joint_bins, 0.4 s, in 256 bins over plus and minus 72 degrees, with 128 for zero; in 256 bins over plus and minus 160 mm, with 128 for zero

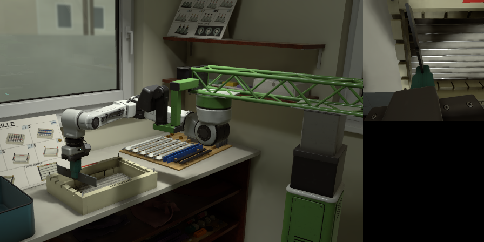R joints 6 96 -88 105 96 -90 102, 744 344 104, 0 0 -100, -3 -100 0, 3. Torso joints 263. Base. Camera -322 1280 678, 51 -82 -25, -84 -54 3

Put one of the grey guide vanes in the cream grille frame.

128 127 127 129 126 129 129 0 128 128 128 128
